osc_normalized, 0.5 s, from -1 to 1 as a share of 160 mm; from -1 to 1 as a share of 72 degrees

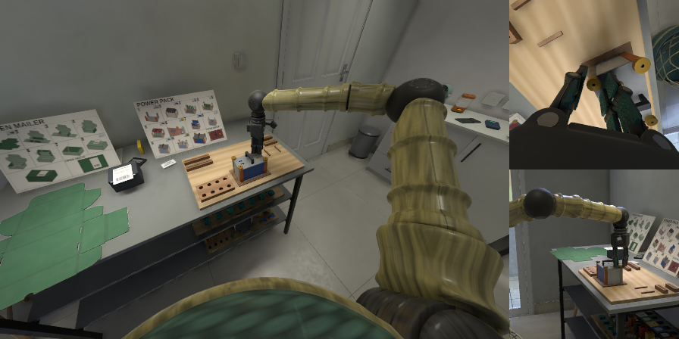R 797 -233 125, 1 1 -100, -88 47 0, 32. Camera 130 -24 617, 71 -21 -67, -28 -96 0

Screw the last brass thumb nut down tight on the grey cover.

[0.003, 0.000, 0.001, 0.001, 0.000, 0.410, 0.42]
